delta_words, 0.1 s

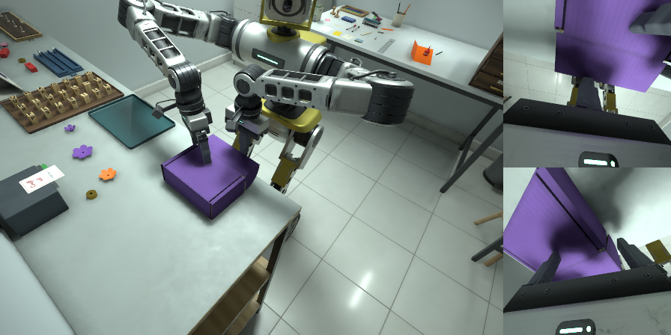R -95 550 585, 17 97 -15, -41 21 89, 105. L 27 533 582, 0 100 -1, -78 1 63, 0. Base. Camera 618, 6 72 69, 100 -9 0

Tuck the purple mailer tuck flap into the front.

R left 1 down 5 away 1 tipaway 1 L near 1 B500500500
